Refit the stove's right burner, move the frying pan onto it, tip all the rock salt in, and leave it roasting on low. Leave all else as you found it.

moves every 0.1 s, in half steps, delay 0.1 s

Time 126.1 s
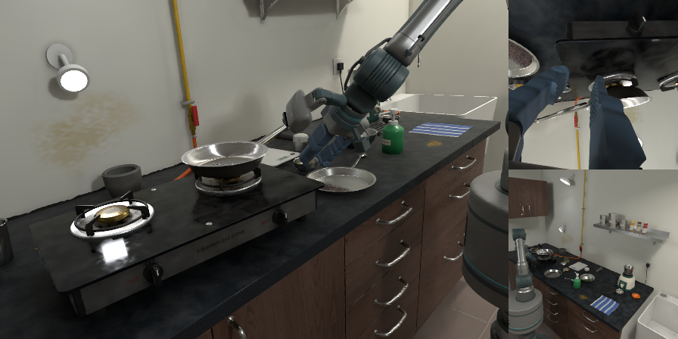C519 R521568455446571544419469451036e628465453

R483528437536486516500
R483528441536488516500
R486532447536490516500
R487534453536492516500
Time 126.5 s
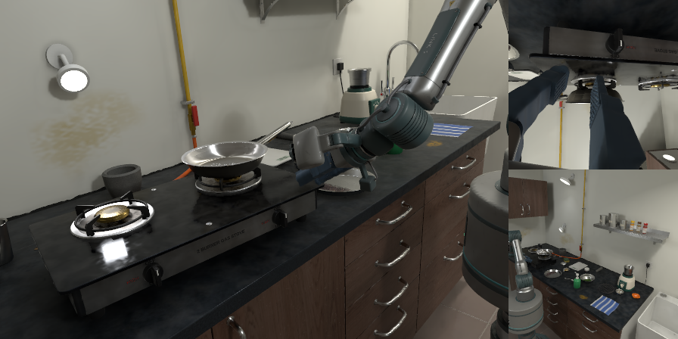C519 R517574442435553554427475437036e618473440

R490538460538494516500
R491540464538494516500
R493544469538496516500
R494544471536496516500
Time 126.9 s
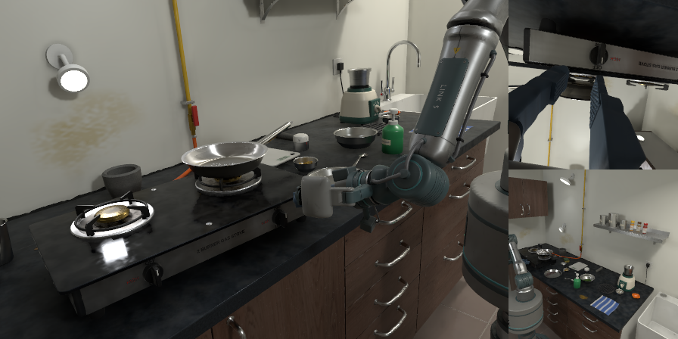C519 R515582433428530562432485428036e607486426

R494542475534496513500
R495538477532496513500
R498528484525498510500
R500520488517498507500
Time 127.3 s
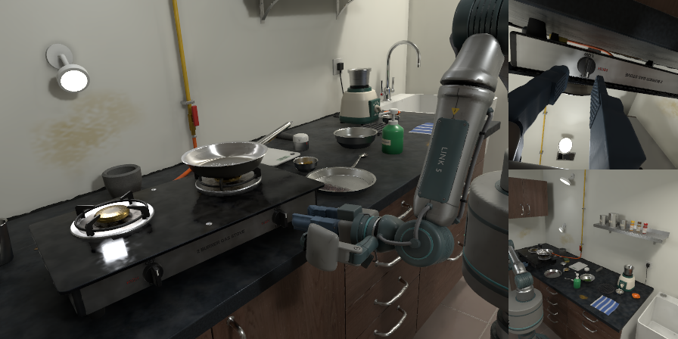C519 R513591428424508565435496424036e598504414

R503506494510500503500
R502502498504500503500
hold
hold
